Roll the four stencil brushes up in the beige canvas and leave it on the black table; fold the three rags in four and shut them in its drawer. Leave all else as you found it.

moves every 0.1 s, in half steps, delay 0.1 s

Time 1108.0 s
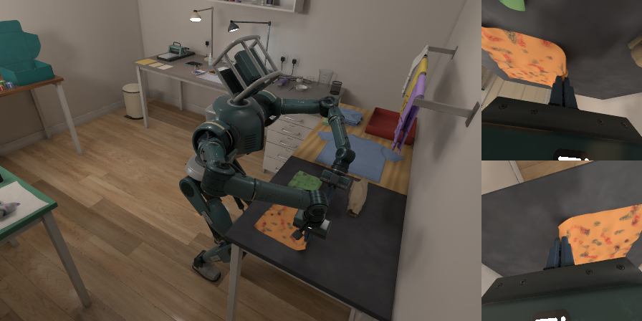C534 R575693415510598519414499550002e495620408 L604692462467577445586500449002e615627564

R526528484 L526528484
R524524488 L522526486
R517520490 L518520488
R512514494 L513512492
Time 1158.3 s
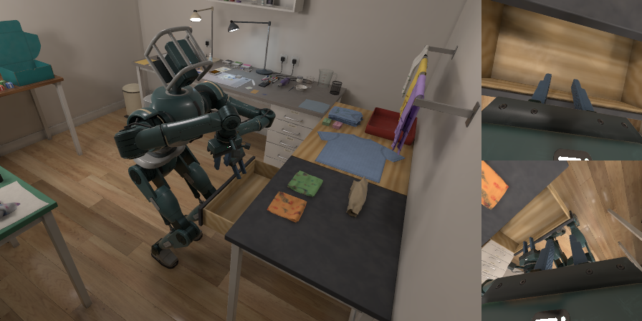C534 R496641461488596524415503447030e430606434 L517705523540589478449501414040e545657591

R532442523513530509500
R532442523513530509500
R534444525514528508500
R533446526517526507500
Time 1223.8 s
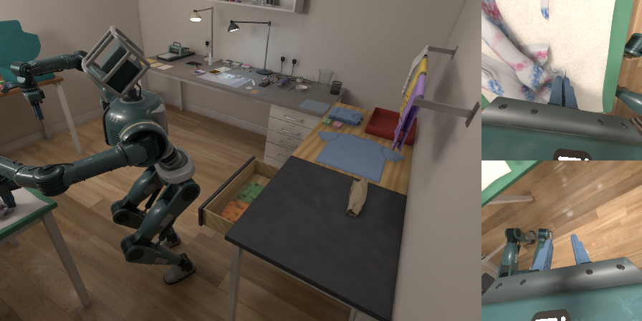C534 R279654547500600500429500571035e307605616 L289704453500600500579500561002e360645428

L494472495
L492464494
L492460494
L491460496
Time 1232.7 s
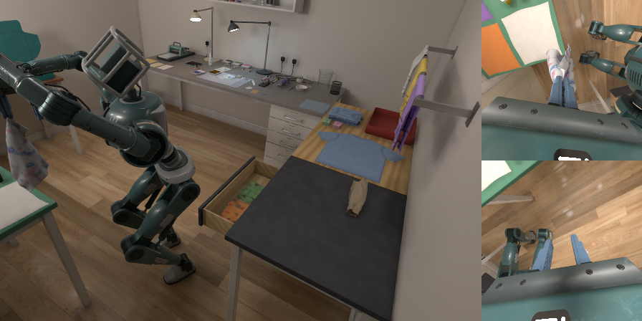C534 R279654547500600500429500571035e307606616 L315610463500600500587500550002e379585437

hold
hold
hold
hold
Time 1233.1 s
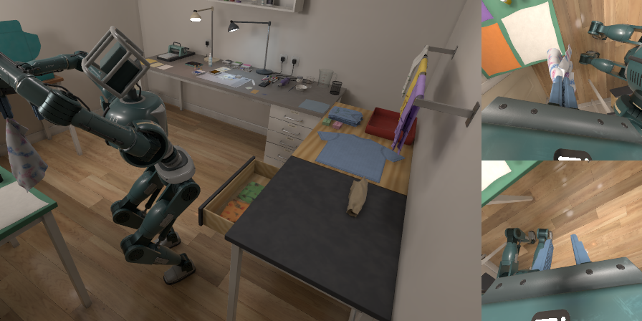C534 R279654547500600500429500571035e307606616 L315610463500600500587500550002e379585437

hold
hold
hold
hold
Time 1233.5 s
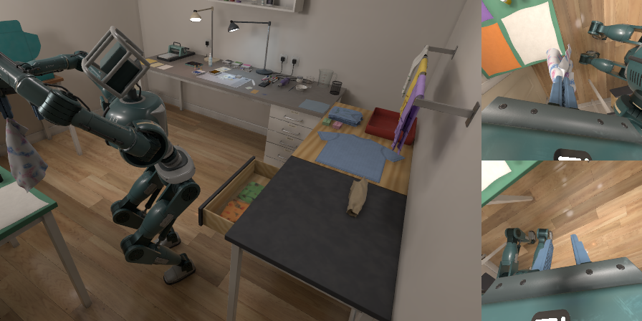C534 R279654547500600500429500571035e307606616 L315610463500600500587500550002e379585437

hold
hold
hold
hold
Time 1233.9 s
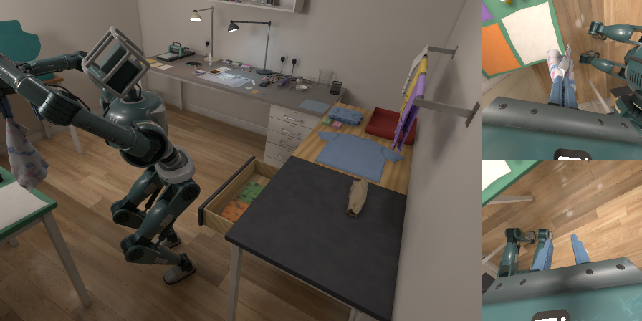C534 R279654547500600500429500571035e307606616 L315610463500600500587500550002e379585437

hold
hold
hold
hold
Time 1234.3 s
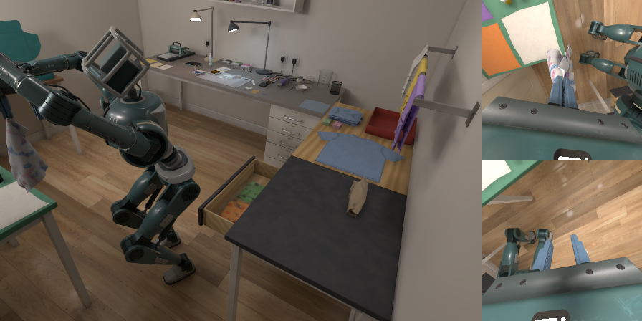C534 R279654547500600500429500571035e307606616 L315610463500600500587500550002e379585437

hold
hold
hold
hold
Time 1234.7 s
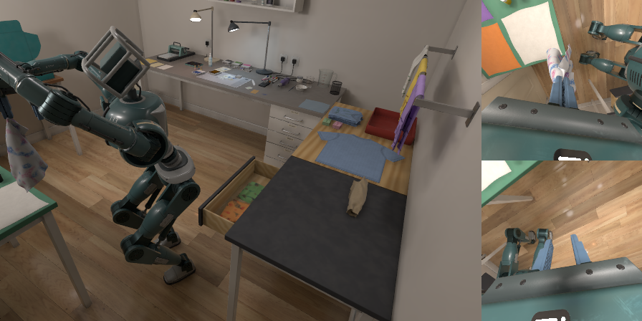C534 R279654547500600500429500571035e307606616 L315610463500600500587500550002e379585437

hold
hold
hold
hold
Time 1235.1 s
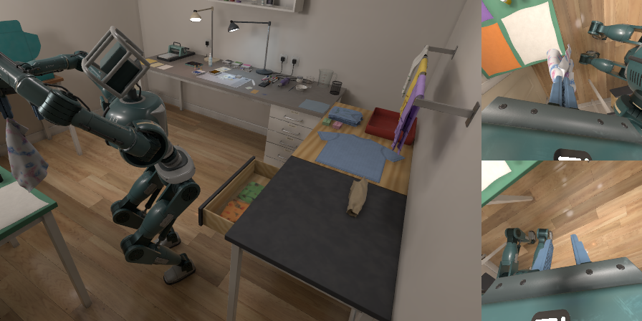C534 R279654547500600500429500571035e307606616 L315610463500600500587500550002e379585437

hold
hold
hold
hold
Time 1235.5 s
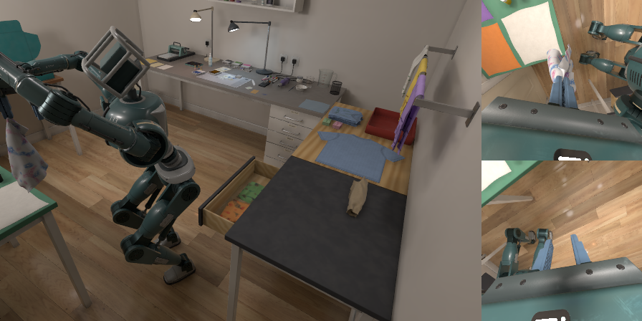C534 R279654547500600500429500571035e307606616 L315610463500600500587500550002e379585437

hold
hold
hold
hold
B500500504
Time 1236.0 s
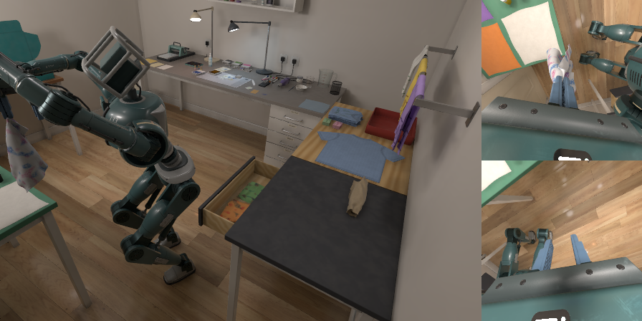C534 R279654547500600500429500571035e307606616 L315610463500600500587500550002e379585437

B499501509
L500500500500502500500 B498501514
B498501519
B498502525
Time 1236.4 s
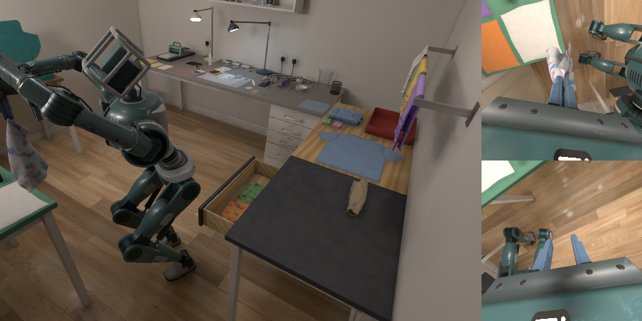C534 R279654543500600500427500568035e304606612 L318610460500600500585500552002e383585436

L500500500 B498502530
B497502534
B496503539
B495503544
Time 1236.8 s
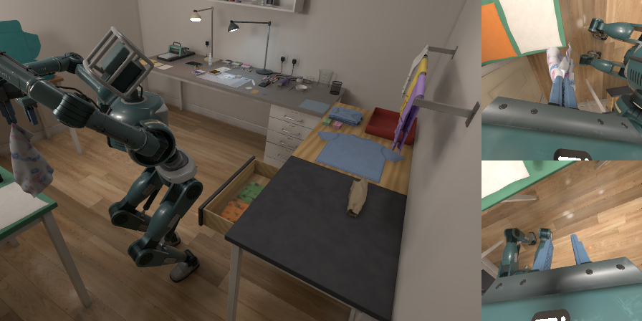C534 R280654529500600500420500560035e298606602 L328610451500600500579500561002e395585435

B495503549
B495503553
B495504558
B494504561
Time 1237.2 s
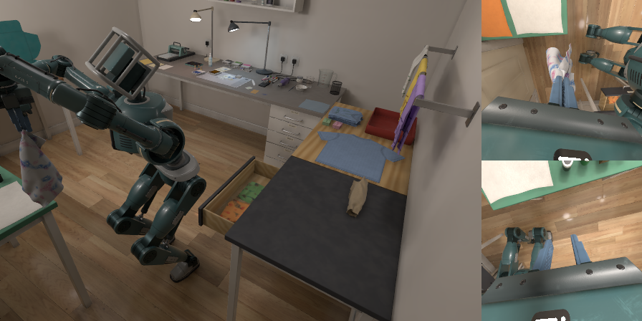C534 R285654509500600500411500546035e291606584 L345610440500600500568500573002e413585435

B494504565
B494505568
B493505571
B493505574
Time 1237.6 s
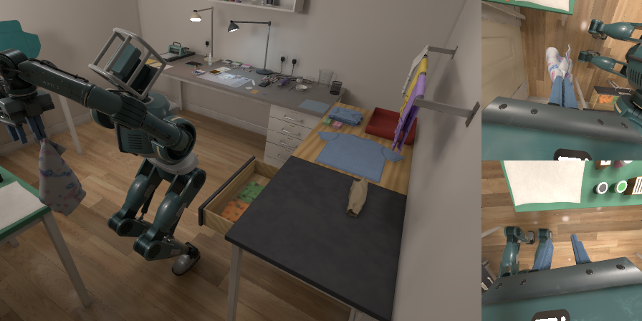C534 R293654488500600500405500530035e286606559 L365610431500600500554500584002e436585439

B492505577
B492505579
B492505581
B492505582
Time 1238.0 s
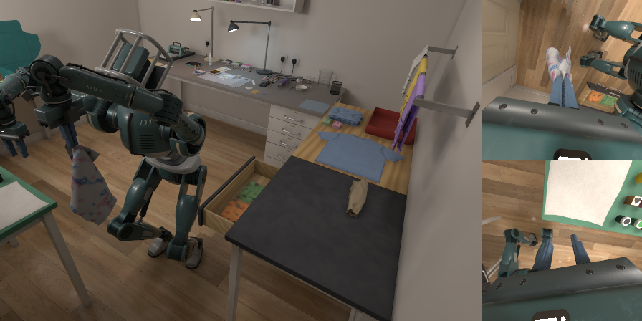C534 R311654463500600500400500506035e287606530 L394610425500600500533500595002e462585449

B492505583
B492505584
B492505585
B492506586
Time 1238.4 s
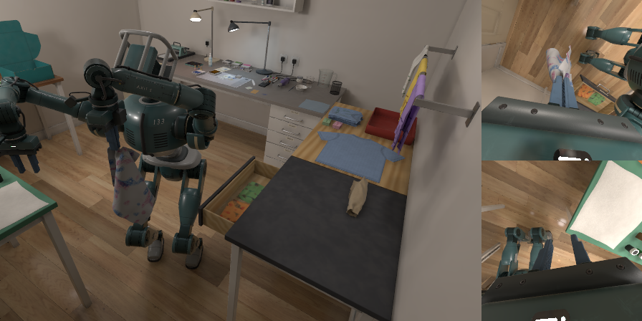C534 R339654440500600500403500477035e295606501 L429610427500600500504500600002e485585467

B492506586
B492505585
B491505584
B491505583
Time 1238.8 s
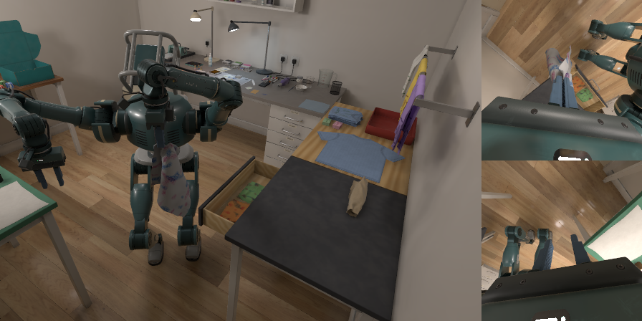C534 R365654427500600500410500456035e311606474 L456610435500600500481500598002e503585490

B492505581
B493505580
B493505578
B493505575
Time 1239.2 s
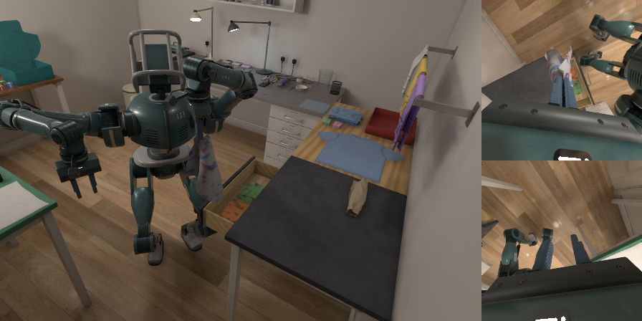C534 R400654421500600500426500433035e332606453 L485610454500600500455500589002e514585516

B493505573
B493505570
B493504567
B494504563
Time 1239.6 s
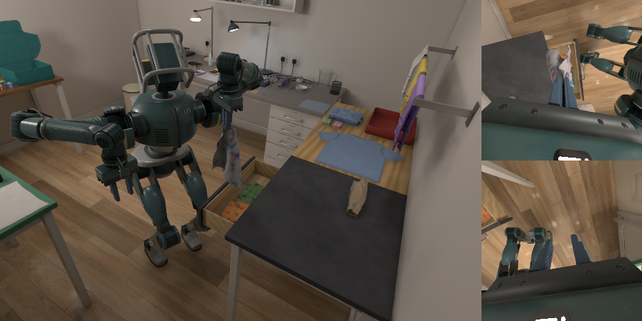C534 R424654423500600500440500420035e354606439 L502610471500600500439500579002e518585540

B495504559
B495504555
B495503551
B495503547
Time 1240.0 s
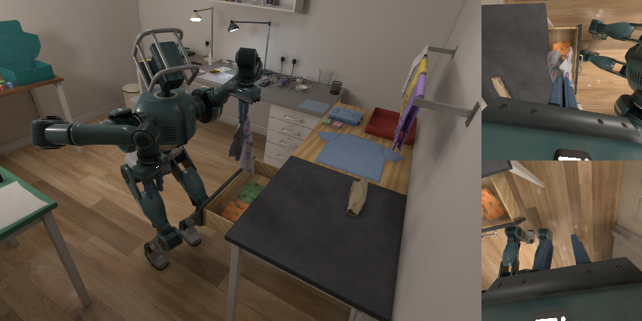C534 R448654429500600500457500410035e373606432 L515610491500600500425500566002e518585560

B496503542
B497503538
B497502533
B497502527
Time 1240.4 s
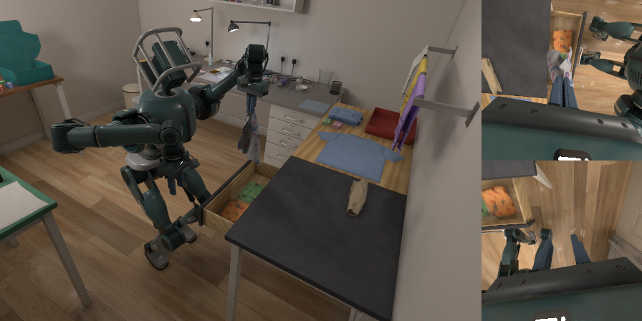C534 R462654435500600500468500405035e387606429 L521610505500600500417500556002e516585573

B498501522
B499501517
B499501512
B499501506
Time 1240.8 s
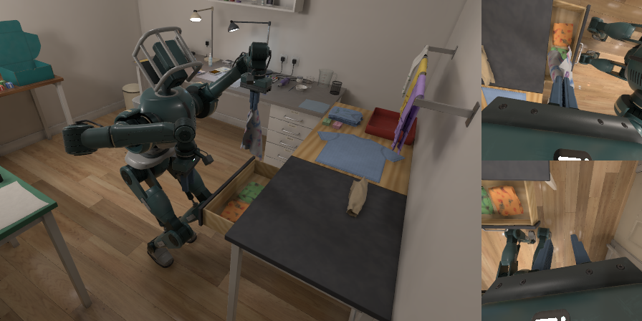C534 R468654438500600500473500404035e394606428 L523610511500600500414500552002e514585579

B503502502
B513508500
B526516499
B535521499
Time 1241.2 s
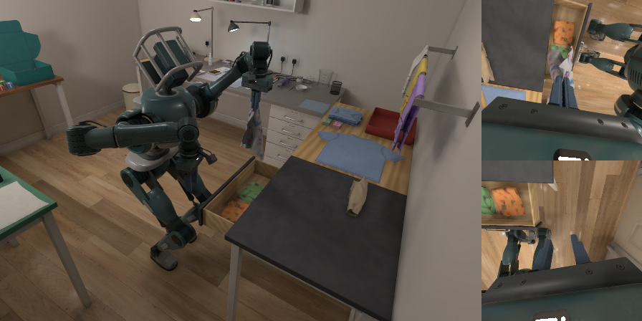C534 R472654438500600500473500404035e400606429 L527610511500600500414500551002e520585580

B535521499
B526515500
B511507500
hold
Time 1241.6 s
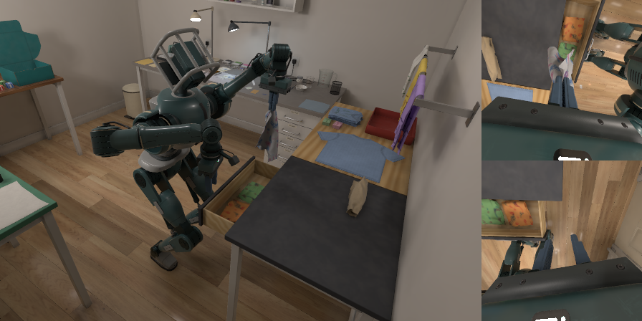C534 R488654438500600500473500404035e414606429 L543610512499600500414499551002e534586579

hold
hold
hold
hold
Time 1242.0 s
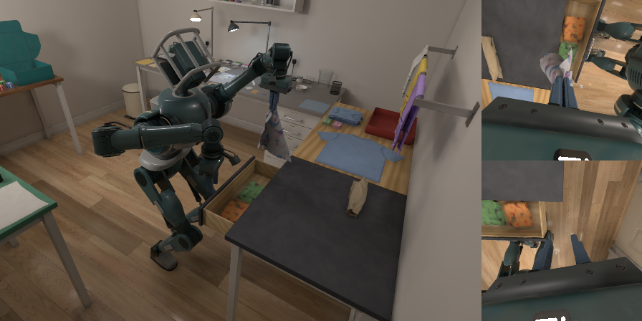C534 R487654438500600500473500404035e413606429 L542610512500600500414500552002e533585580

hold
hold
hold
hold
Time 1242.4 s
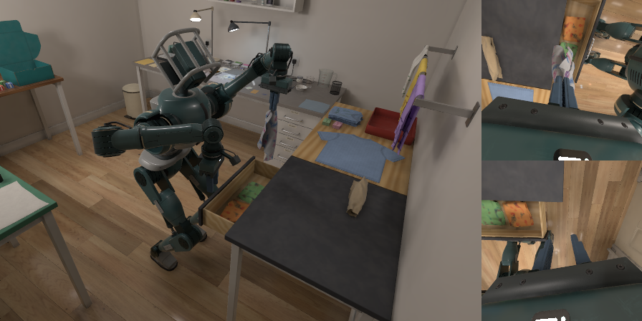C534 R487654438500600500473500404035e413606429 L542610512500600500414500552002e533585580

hold
hold
hold
hold
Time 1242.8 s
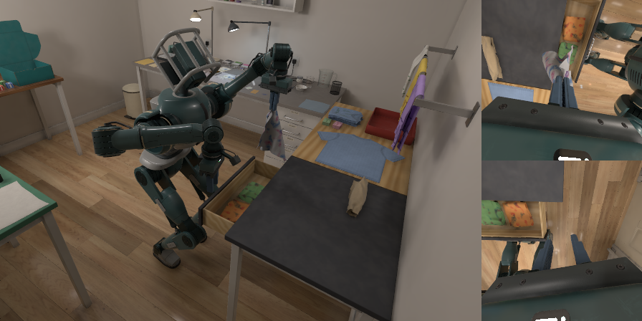C534 R487654438500600500473500404035e413606429 L542610512500600500414500552002e533585580

hold
hold
hold
hold
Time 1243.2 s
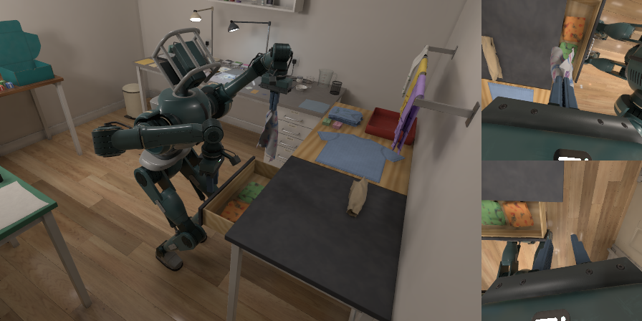C534 R487654438500600500473500404035e413606429 L542610512500600500414500552002e533585580

hold
hold
hold
hold
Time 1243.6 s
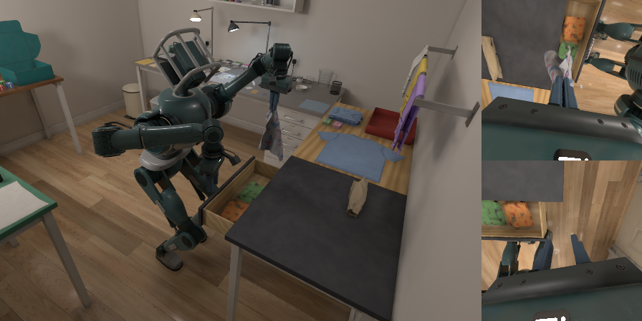C534 R487654438500600500473500404035e413606429 L542610512500600500414500552002e533585580

hold
hold
hold
hold
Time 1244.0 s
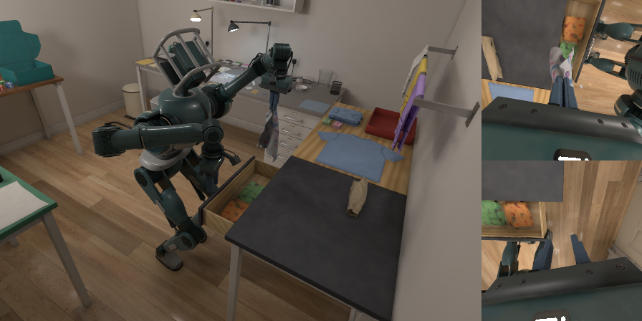C534 R487654438500600500473500404035e413606429 L542610512500600500414500552002e533585580

hold
hold
hold
hold
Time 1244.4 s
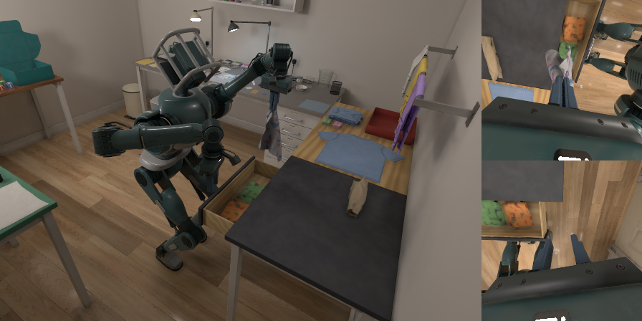C534 R487654438500600500473500404035e413606429 L542610512500600500414500552002e533585580

hold
hold
hold
hold
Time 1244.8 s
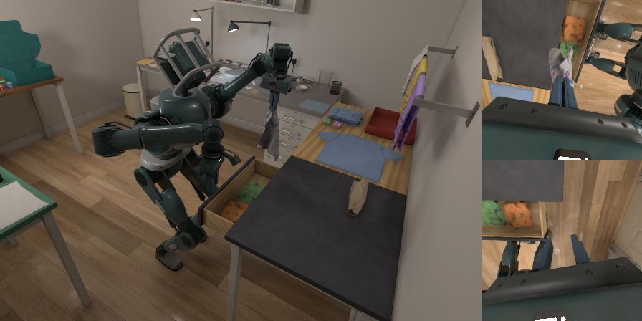C534 R487654438500600500473500404035e413606429 L542610512500600500414500552002e533585580

hold
hold
hold
hold
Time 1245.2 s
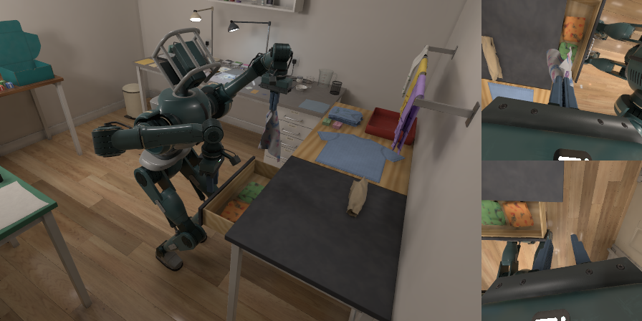C534 R487654438500600500473500404035e413606429 L542610512500600500414500552002e533585580

hold
hold
hold
hold
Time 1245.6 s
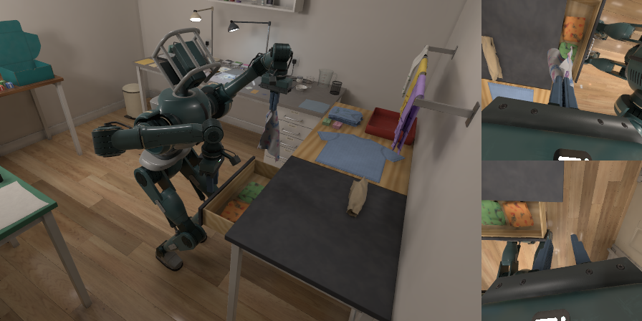C534 R487654438500600500473500404035e413606429 L542610512500600500414500552002e533585580

hold
hold
hold
hold
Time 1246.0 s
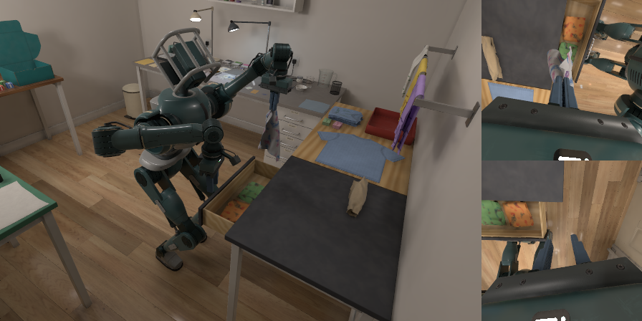C534 R487654438500600500473500404035e413606429 L542610512500600500414500552002e533585580

hold
hold
hold
hold
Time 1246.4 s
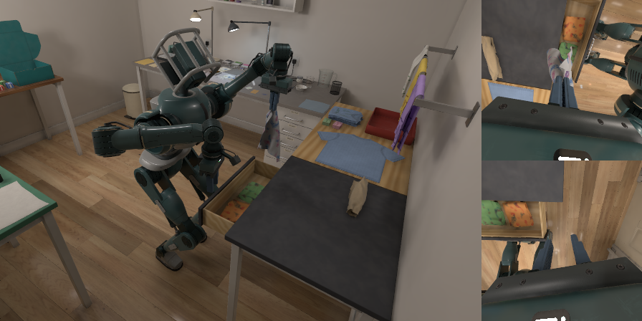C534 R487654438500600500473500404035e413606429 L542610512500600500414500552002e533585580

hold
hold
hold
hold
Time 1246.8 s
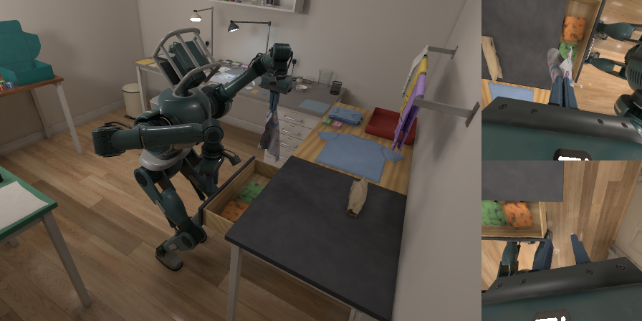C534 R487654438500600500473500404035e413606429 L542610512500600500414500552002e533585580

hold
hold
hold
R505502504503508502500
R508504506507516507500
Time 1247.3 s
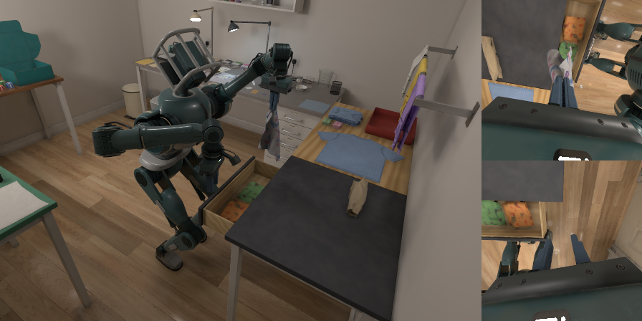C534 R488654439499600501471501404035e413605429 L542610512500600500414500552002e533585580

R512508511511522513500
R513508512514526515500
R515508513514528515500
R517508514514528515500
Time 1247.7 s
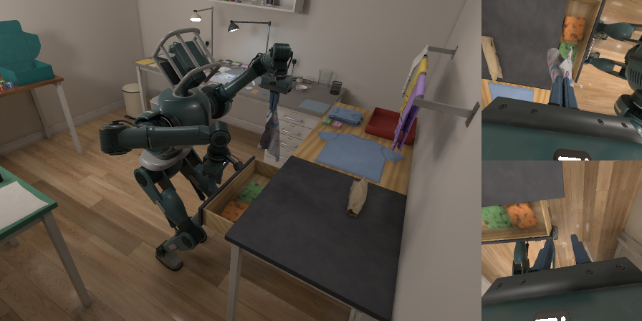C534 R490656441490599511453505412035e421603429 L542610512500600500414500552002e533585580

R516508516512530514500
R516508516513530512500
R516508516515528513500
R517506514514528515500
